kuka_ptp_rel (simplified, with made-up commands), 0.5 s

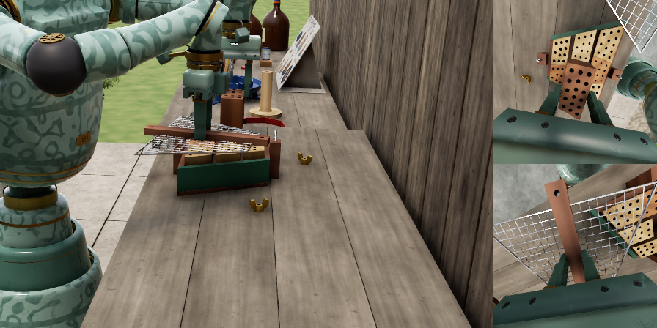R joints 91 34 -75 99 130 -127 -76, 500 -148 164, 0 0 -100, -9 100 0, 25. L joints 97 27 -77 100 134 -126 43, 479 95 188, 1 -2 -100, -96 -26 0, 48. Torso joints 287. Base. Camera 925 -1268 518, -27 90 -33, 95 30 4

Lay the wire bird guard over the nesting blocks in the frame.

R: PTP_REL {A1 0.36, A2 -0.13, A3 -0.26, A4 0.48, A5 0.22, A6 -0.03, A7 0.68}
R: GRIP(1.4)
L: PTP_REL {A1 -0.06, A2 0.67, A3 0.12, A4 0.88, A5 -0.03, A6 0.14, A7 0.12}
L: GRIP(37.9)
SET_base({forward -5.3, left 2.1, turn_left 0.85})
